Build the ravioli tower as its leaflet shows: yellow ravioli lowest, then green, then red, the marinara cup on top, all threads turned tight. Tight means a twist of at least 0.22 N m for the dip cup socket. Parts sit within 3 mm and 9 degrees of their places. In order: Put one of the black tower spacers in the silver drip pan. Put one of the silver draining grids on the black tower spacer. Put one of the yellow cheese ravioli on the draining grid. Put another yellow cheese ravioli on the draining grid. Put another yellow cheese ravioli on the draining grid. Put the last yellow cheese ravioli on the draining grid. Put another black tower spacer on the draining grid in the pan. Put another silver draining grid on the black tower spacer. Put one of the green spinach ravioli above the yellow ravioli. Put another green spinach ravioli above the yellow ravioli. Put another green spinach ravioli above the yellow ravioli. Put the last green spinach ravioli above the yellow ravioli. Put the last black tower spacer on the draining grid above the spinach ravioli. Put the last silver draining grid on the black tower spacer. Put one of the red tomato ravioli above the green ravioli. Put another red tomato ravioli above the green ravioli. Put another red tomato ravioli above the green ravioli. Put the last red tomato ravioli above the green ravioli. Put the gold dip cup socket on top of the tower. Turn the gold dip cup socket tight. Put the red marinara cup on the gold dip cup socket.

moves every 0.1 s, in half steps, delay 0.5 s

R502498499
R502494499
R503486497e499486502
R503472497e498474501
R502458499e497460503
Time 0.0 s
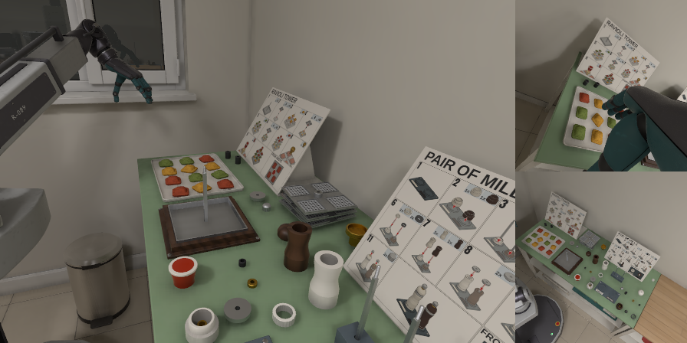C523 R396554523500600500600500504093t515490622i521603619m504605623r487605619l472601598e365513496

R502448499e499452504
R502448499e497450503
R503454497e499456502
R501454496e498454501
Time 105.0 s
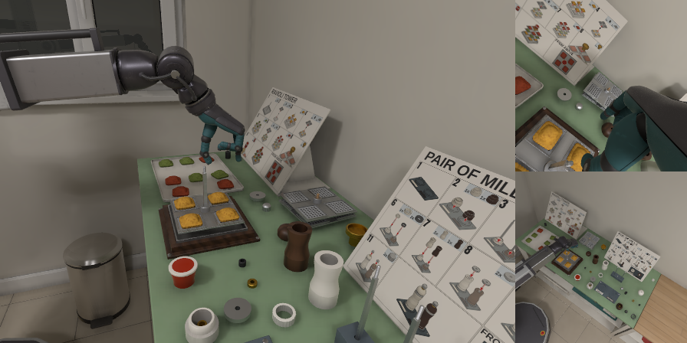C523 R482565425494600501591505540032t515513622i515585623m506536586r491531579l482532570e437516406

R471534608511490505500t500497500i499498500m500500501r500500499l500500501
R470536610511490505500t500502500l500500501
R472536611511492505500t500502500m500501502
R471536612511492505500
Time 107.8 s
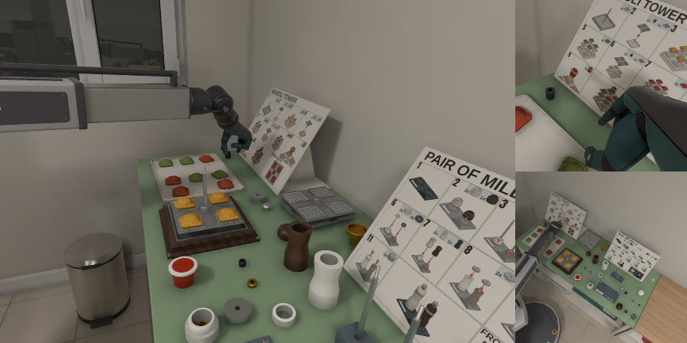C523 R485589500477595523578504562018t515522622i515574623m506536587r491532578l481532570e454540456

hold
hold
hold
hold
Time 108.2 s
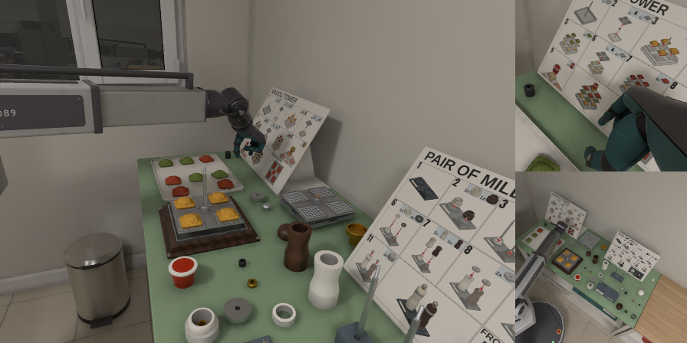C523 R494589496477595523579504562018t515522622i515574623m506536587r491532578l481532570e465540450

R497502512
R492504529502498501500
R482508553505496504500
R475512578507494504500
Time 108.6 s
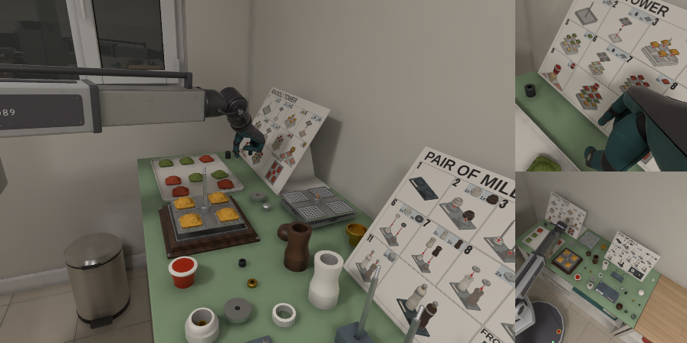C523 R493589496478595523579504562018t515522622i515574623m506536587r491532578l481532570e465540450

R469516599509492505500
R466516609511490505500
R464516610511490505500
R466516603511490505500
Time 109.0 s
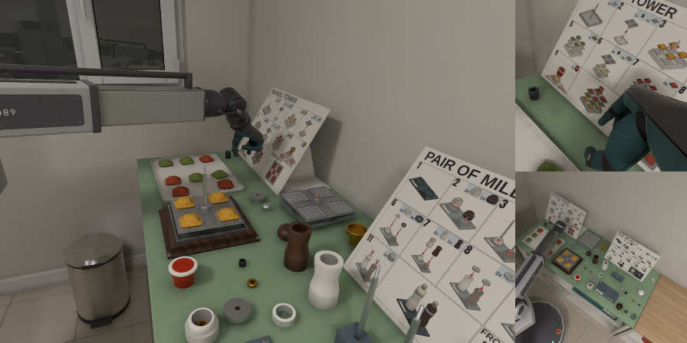C523 R492590500477595523578504563018t515522622i515574623m506536587r491532578l481532570e464540453

R474514582509492505500
R483512558508494502500
R491514531
R497516510504500501500
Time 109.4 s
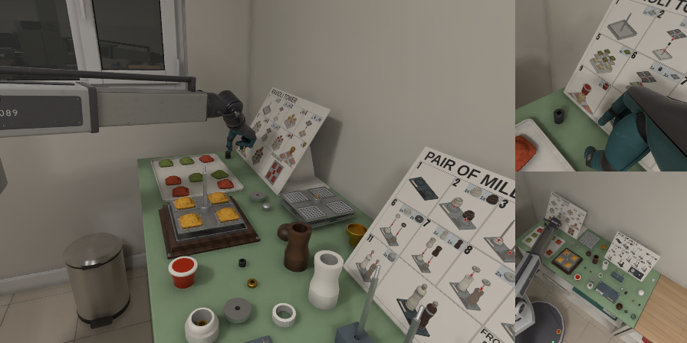C523 R484594523472592527573502568018t515522622i515574623m506536587r491532578l481532570e462545469

R501510498
hold
hold
hold
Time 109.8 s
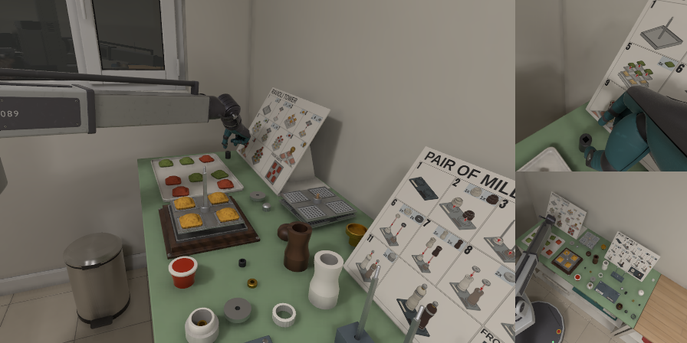C523 R479597540468590530569500572018t515522622i515574623m506536587r491532578l481532570e461550484

hold
hold
hold
R503498497
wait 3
R498506501
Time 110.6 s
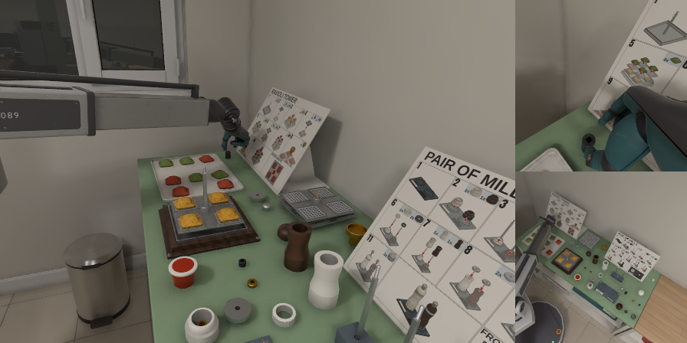C523 R479599540468589531569500572018t515522622i515574623m506536587r491532578l481532570e461552484

R494514507
R491524508500498500500
R492530506
R496526505
R499520502
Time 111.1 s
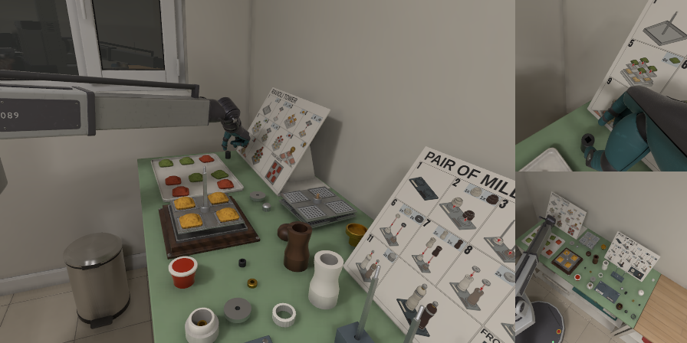C523 R479599540468589531569500572018t515522622i515574623m506536587r491532578l481532570e461552484

hold
R501502498
Rt500501500i501492499
Rt500504500i501489499
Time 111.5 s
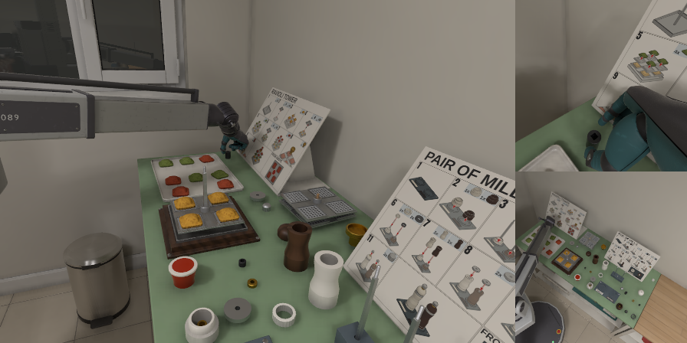C523 R477604541467589531569500573018t515522622i515574623m506536587r491532578l481532570e460556486

Ri501492499
Rt500504500i500498500
Rt500504500i499500500
Rt500504500
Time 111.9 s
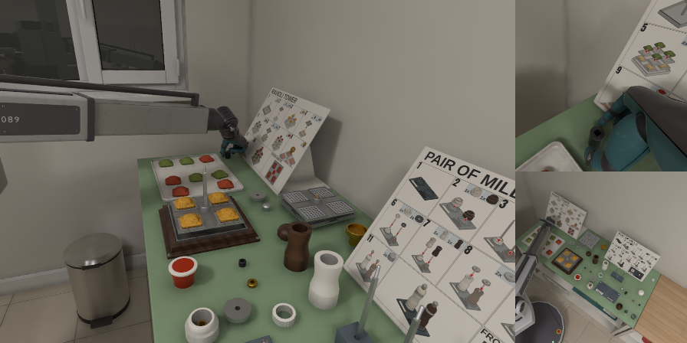C523 R477607542467589531569500573018t515522622i515574623m506536587r491532578l481532570e460559486

Rt499505500i500498500
Rt499505500
Rt500505500
Rt500502499
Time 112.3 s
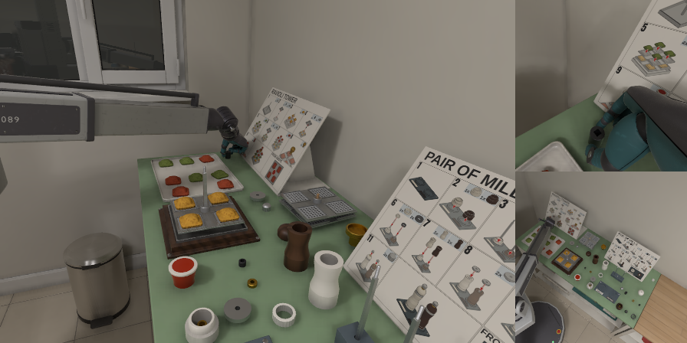C523 R477607542467589531569500573010t515525622i516564622m506536587r491532578l481532570e460559486

Rt501506498i501494499m500499497r500499497l501500498
Rt501510496i501490498m500498496r500499496l502499496
Rm500498496r500499496
Rt501510497i502489498m500498496r500499496l502500496
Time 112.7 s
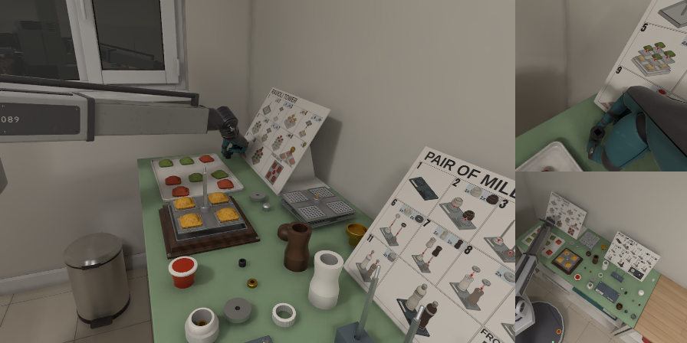C523 R477607542467589531569500573006t515530622i515564623m506536587r491532578l481532570e460559486

Rm500498496r500499496l502500496
Rm500499496r500499496
Rm500499496r500499496l501499496
R501496498t502511497i501491498m500499496r500499496l500499496
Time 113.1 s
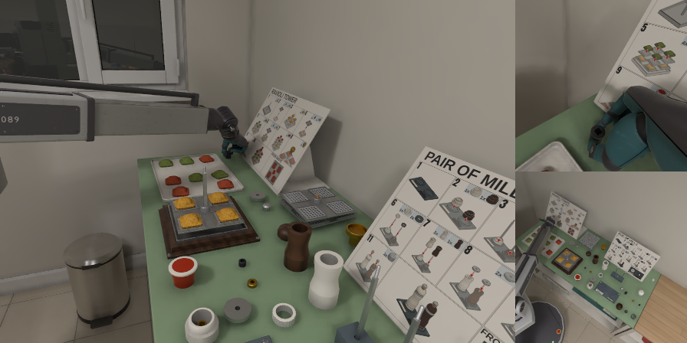C523 R477607542467589531569500573003t515531622i515564622m506535585r491531576l482532568e460559486

R501484498m500499496r500499496
R501474496m500499496r500499496l500500498
R501472490m501499496r500500496l501501498
R501474482
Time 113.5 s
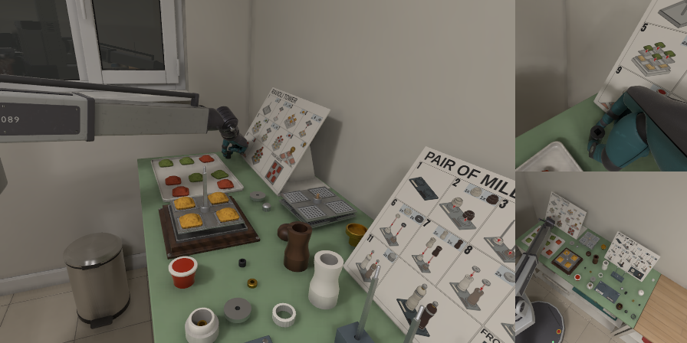C523 R477607542467589531569500573002t515531622i516563622m506533580r492530572l484531563e460559486

R500472456m500500497r500500496l500501499
R500468427500498500500
R500464400
R499460383499498502500m500501498
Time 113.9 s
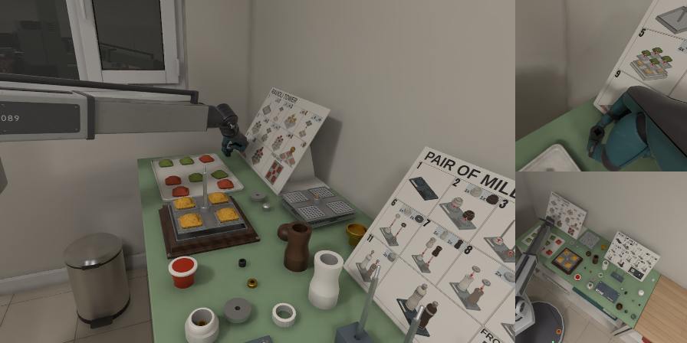C523 R477604542467589531569500572002t515531622i516563622m506532575r492529568l483530559e459556486

R498458377499496502500
R498458377
R499460375
R499460375500496500500
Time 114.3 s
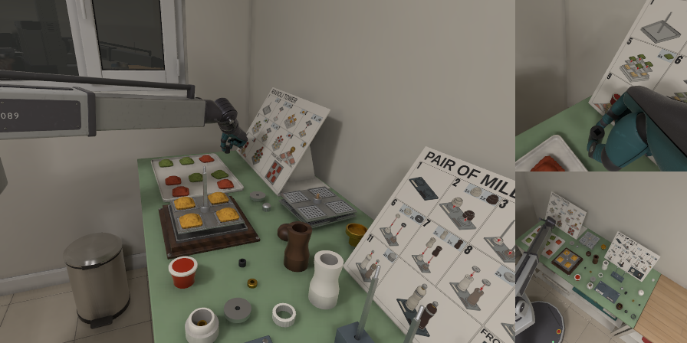C523 R477598533467589531569500573001t515531622i516563622m507532571r492528565l483531557e459551477

R499458375
R499458375
R499460375499496502500
R498460377
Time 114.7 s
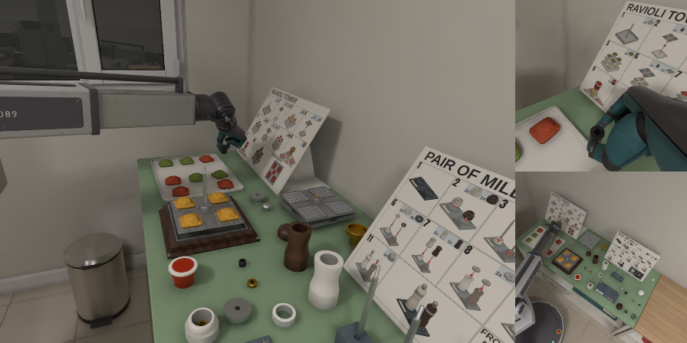C523 R476589507467589531567500574002t515531622i516563622m507533570r492528564l483531557e457543453

R499460375
R499458375498496501500
R499458375
R500460377
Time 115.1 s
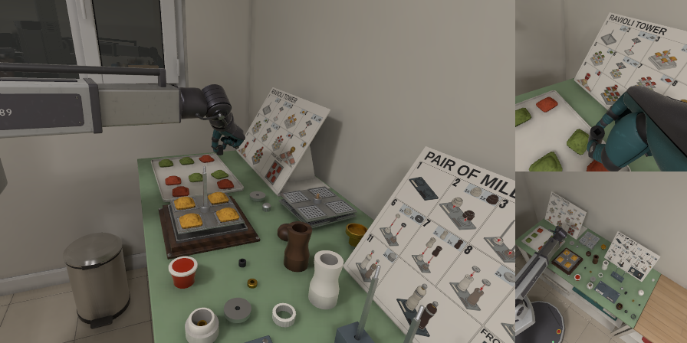C523 R475580480467589531567499575002t516531622i516563622m507533570r492528564l483531557e454536429

R499464381499496502500
R500468394
R501478417500496500500
R501488446
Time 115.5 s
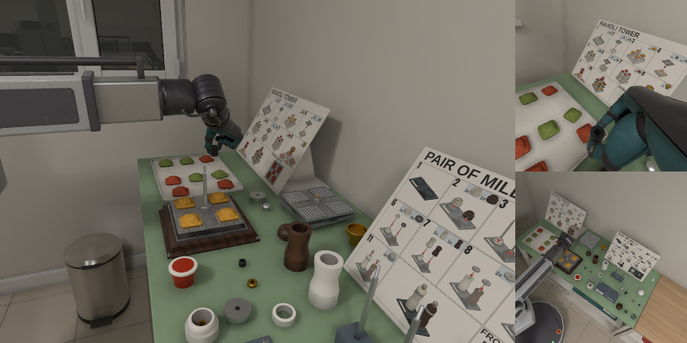C523 R474571453466589530565499576002t516531622i516563622m507533570r492528564l483531557e453528406

R504502472
R503514490
R502512499
hold
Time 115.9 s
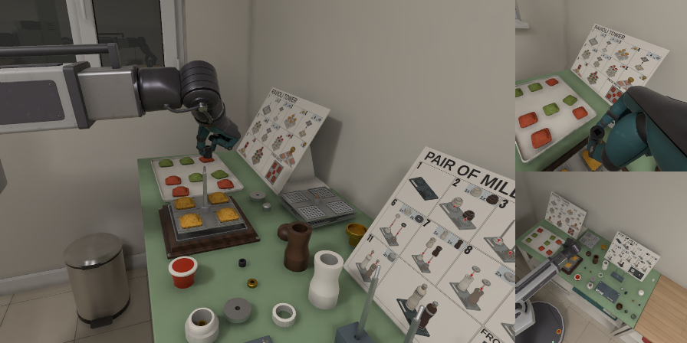C523 R473563428466589530564499577002t516531622i516563622m507533570r492528564l483531557e451522385

hold
hold
R501502498
R501504498
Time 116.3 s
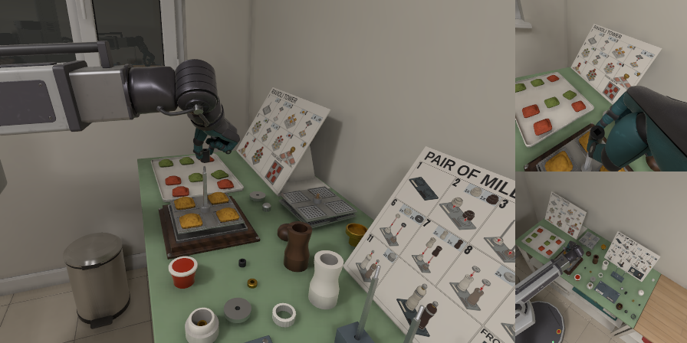C523 R473563421465589529563499578002t516531622i516563622m507533570r492528564l483531557e451522379

R499506498498500499500
R499508498
R501510498
R502510499
R501510498
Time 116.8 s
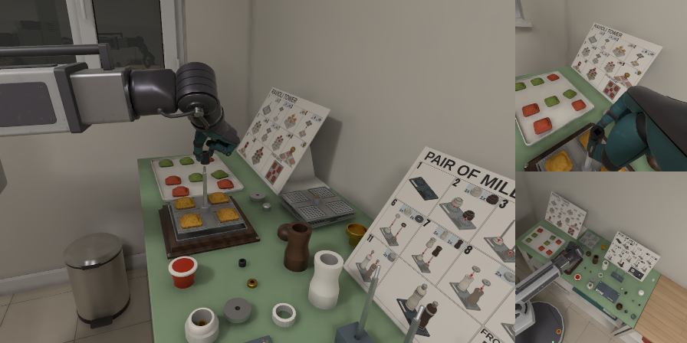C523 R473564421465589529563499578002t516531622i516563622m507533570r492528564l483531557e451522379

R501510498
R502512499500502500500
R502512499
R501510498
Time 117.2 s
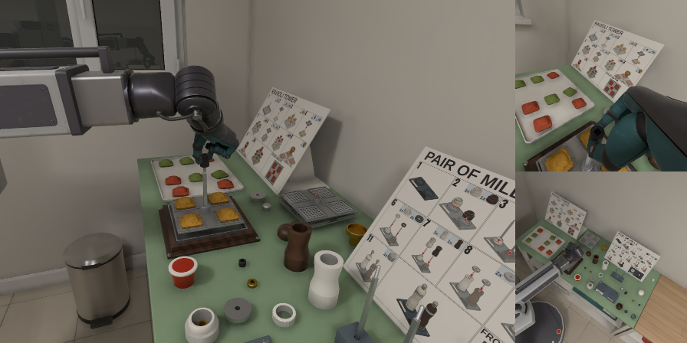C523 R473566421465590528563500578002t516531622i516563622m507533570r492528564l483531557e451523379

R501510498
R502510499
R502510499
R501510498
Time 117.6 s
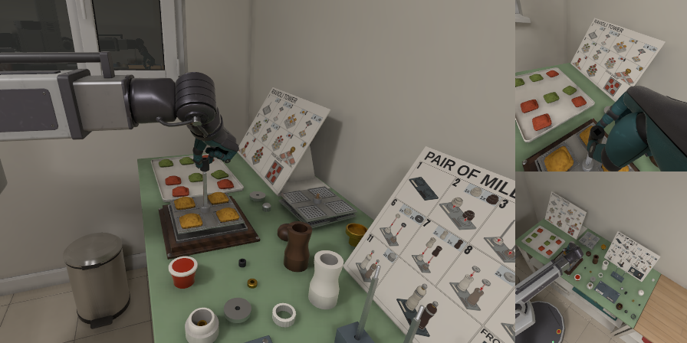C523 R473568421466589528563500577002t516531622i516563622m507533570r492528564l483531557e451526379

R501508498
hold
hold
R503500497
